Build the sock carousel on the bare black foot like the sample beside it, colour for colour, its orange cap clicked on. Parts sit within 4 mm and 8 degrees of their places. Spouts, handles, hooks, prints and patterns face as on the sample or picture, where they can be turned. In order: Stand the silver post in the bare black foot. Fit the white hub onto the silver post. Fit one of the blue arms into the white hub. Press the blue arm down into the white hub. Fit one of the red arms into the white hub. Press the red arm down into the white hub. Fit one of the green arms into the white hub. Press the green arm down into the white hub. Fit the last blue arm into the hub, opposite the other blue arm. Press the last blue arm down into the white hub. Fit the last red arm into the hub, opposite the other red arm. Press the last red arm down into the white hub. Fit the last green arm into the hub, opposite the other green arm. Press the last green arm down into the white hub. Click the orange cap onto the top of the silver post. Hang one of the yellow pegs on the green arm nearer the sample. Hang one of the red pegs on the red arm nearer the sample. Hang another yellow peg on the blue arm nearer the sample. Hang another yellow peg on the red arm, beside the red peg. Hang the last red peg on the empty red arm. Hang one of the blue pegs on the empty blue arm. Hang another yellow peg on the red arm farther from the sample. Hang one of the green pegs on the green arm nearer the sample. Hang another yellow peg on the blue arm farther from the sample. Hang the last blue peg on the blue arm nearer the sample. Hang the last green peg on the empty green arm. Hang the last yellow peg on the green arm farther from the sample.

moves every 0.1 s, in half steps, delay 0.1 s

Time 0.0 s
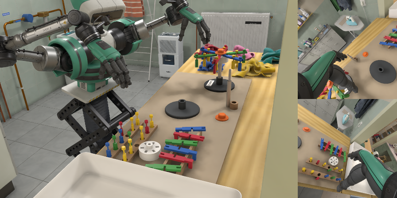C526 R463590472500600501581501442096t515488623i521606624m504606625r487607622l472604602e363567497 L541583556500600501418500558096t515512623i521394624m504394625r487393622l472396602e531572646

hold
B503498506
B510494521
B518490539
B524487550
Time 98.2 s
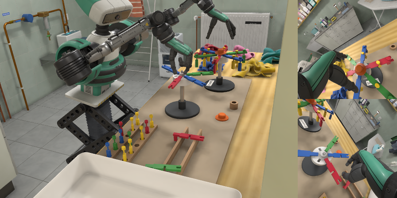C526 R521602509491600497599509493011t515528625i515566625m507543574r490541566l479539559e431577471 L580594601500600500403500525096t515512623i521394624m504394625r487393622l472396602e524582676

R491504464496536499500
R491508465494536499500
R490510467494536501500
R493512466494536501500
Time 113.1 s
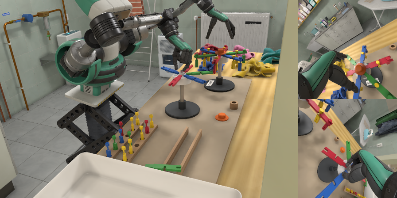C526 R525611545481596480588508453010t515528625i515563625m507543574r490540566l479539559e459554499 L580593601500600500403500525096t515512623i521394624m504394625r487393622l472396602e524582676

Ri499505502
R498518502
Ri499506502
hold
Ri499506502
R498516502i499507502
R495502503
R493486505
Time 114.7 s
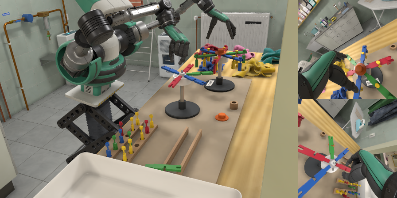C526 R518598526476596486574508434011t515528625i515566626m507543574r490540566l479539559e447552491 L580593601500600500403500525096t515512623i521394624m504394625r487393622l472396602e524582676

R467516401498528500500e451514460
R469522402498530500500
R471526402496530499500
R471530402496528499500
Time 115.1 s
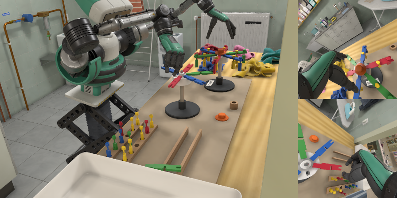C526 R511602504475596490558507419011t515528625i515566626m507543574r490540566l479539559e437557482 L580593601500600500403500525096t515512623i521394624m504394625r487393622l472396602e524582676

R468532404498528500500e457528469
R468534406498528500500e458526473
R470534406496528499500e464530474
R470536406496528499500e466530477
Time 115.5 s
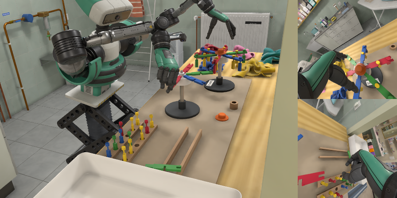C526 R505609484474596494540505408011t515528625i515566626m507543574r490540566l479539559e428563476 L580593601500600500403500525096t515512623i521394624m504394625r487393622l472396602e524582676

R470540406496528499500e469530480
R472540407496530499500e473530482
R472542409496530499500e476530485
R472544409496528499500e482526488
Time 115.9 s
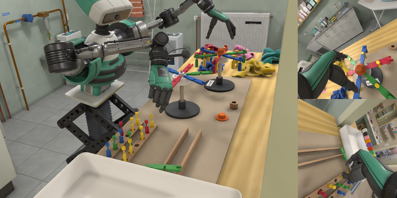C526 R498618463474596498519503402011t515528625i515566626m507543574r490540566l479539559e422570472 L580594601500600500403500525096t515512623i521394624m504394625r487393622l472396602e524582676

R471546411496528499500
R471548412496528499500
R473552413498528500500
R474554415496528499500
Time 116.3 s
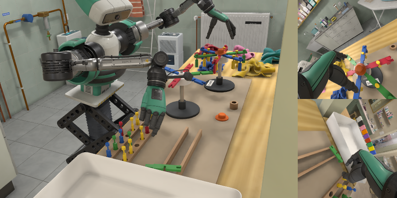C526 R492629444474596502498502400011t515528625i515566626m507543574r490540566l479539559e419576470 L580593601500600500403500525096t515512623i521394624m504394625r487393622l472396602e524582676

R478556428496526499500e505514497
R483554443496522499500e511518496
R490542467498514500500e509522496
R494532489498506500500e507520495
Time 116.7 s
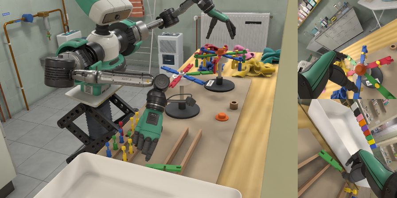C526 R488640432474597505481500402011t515528625i515566626m507543574r490540566l479539559e421580469 L580593601500600500403500525096t515512623i521394624m504394625r487393622l472396602e524582676

R498516500
hold
R500500500500500500500
hold
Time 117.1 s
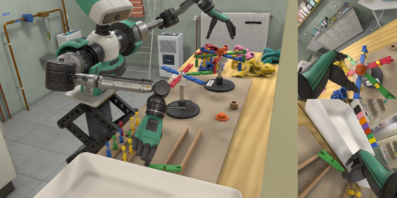C526 R488643431475597504481499402011t515528625i515566626m507543574r490540566l479539559e421581468 L580593601500600500403500525096t515512623i521394624m504394625r487393622l472396602e524582676

hold
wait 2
R500498502
hold
R500504502
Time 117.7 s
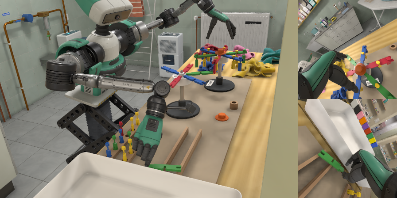C526 R488643432474597504481499402011t515528625i515566626m507543574r490540566l479539559e421581468 L580593601500600500403500525096t515512623i521394624m504394625r487393622l472396602e524582676

R500516502
R500522502
R500522500
R500516500
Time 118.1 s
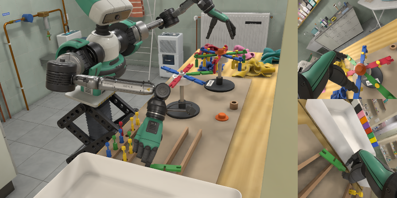C526 R488646432475597504481499402011t515528625i515566626m507543574r490540566l479539559e422582468 L580593601500600500403500525096t515512623i521394624m504394625r487393622l472396602e524582676

hold
hold
hold
Rt500505500i500495500
hold
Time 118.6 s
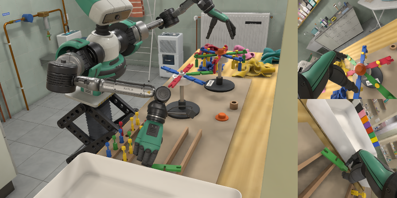C526 R488647432475597504481499402010t515529625i515565626m507543574r490540566l479539559e422583468 L580593601500600500403500525096t515512623i521394624m504394625r487393622l472396602e524582676

Rt500505500i500494500
Rt500505500i501494500
Rt500505500i501494500
Rt500503499i500497499
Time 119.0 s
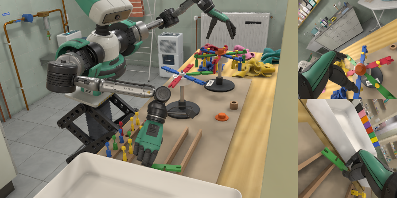C526 R488647432475597504481499402002t515534625i516559626m507543574r490540566l479539559e422583468 L580593601500600500403500525096t515512623i521394624m504394625r487393622l472396602e524582676

Rt501507497i501493497m500500498r500500499l500500499
Rt501511496i502489496m500500497r500500497l500500497
Rt501512496i502489496m500500497
Ri502488496m500500497r500500497l501501497
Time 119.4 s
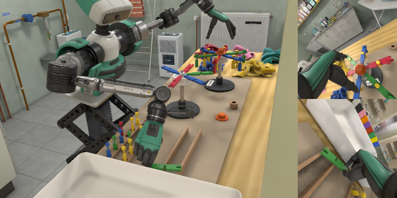C526 R488647432475597504481499402001t515534624i516558626m507544572r490540563l478539557e422583468 L580593601500600500403500525096t515512623i521394624m504394625r487393622l472396602e524582676

Rm500500497r500500497
Rm500500497l501501498
Rm500500497r500500497l500500498
R500496500
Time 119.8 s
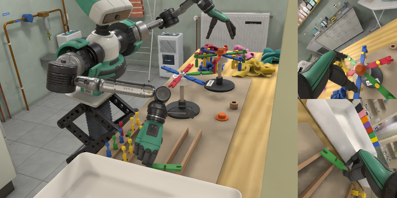C526 R488647432475597504481499402001t515535624i516558626m507544568r490540560l479540554e422583468 L580593601500600500403500525096t515512623i521394624m504394625r487393622l472396602e524582676

R500480500m500500497r500501497l500500498
R498464502500498500500
R496454507500492500500m500500497r500501498l500501498
R497452514500482500500
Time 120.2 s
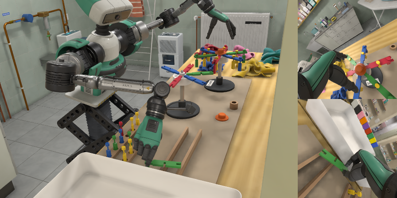C526 R488641432474597504483499401001t515535624i516558626m507544565r490541557l478541552e420582468 L580593601500600500403500525096t515512623i521394624m504394625r487393622l472396602e524582676

R495458524500472500500
R493466533500466500500t502511497m500501499r500501499l500501499
R494472538500462498500
R494474540500462498500
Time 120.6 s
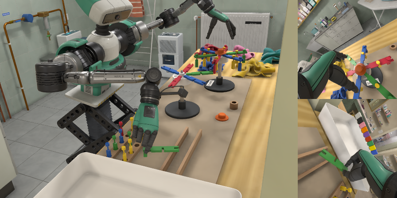C526 R487633439475597497508499400002t515534624i516558626m507545563r490542556l478542551e411582468 L580593601500600500403500525096t515512623i521394624m504394625r487393622l472396602e524582676

R496476542500462500500e459508502
R495478544502462500500e465508503
R497480544502462500500e465512503
R498480542500462500500e467516503
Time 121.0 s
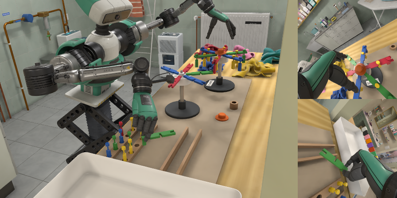C526 R486628448477597491536500407002t516534624i516558626m507545563r490542556l478542551e402585469 L580594601500600500403500525096t515512623i521394624m504394625r487393622l472396602e524582676

R498478542500462500500
R500480543502462498500
R500480543502464498500
R501480543502464500500
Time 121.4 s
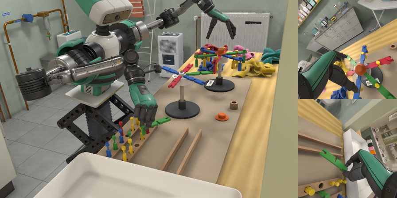C526 R486624457481597485561499421002t516534624i516558626m507545563r490542556l478542551e396589469 L580593601500600500403500525096t515512623i521394624m504394625r487393622l472396602e524582676

R503480546502462500500
R503482546502462500500
R501482543500462498500
R504482542500462498500
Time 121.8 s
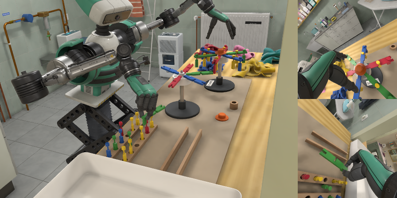C526 R487620466486597480581500441002t516534624i516558626m507545563r490542556l478542551e392591470 L580593601500600500403500525096t515512623i521394624m504394625r487393622l472396602e524582676

R504482542502462500500
R505482544502462500500
R507482544502462500500
R508482542502462500500
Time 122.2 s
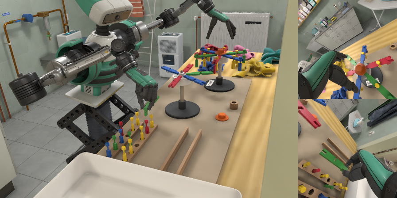C526 R489616476492597478594500467002t516534624i516558626m507545563r490542556l478542551e391592471 L580593601500600500403500525096t515512623i521394624m504394625r487393622l472396602e524582676

R508484542502462500500
R508484542502464498500
R510484541502464498500
R512484541502462500500
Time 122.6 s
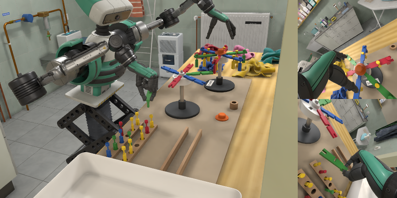C526 R491613485499597477600500494002t516534624i516558626m507545563r490542556l478542551e391592471 L580593601500600500403500525096t515512623i521394624m504394625r487393622l472396602e524582676

R512484541502462500500
R511486539502466500500
R506492522502480500500
R501496506
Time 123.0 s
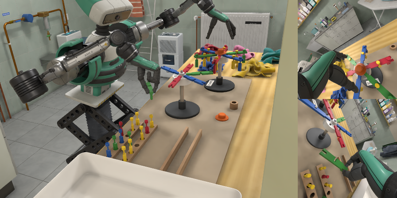C526 R493610492503598478598501517002t516534624i516558626m507545563r490542556l478542551e393589470 L580593601500600500403500525096t515512623i521394624m504394625r487393622l472396602e524582676

hold
hold
R507494518500484500500
R513488535500468500500
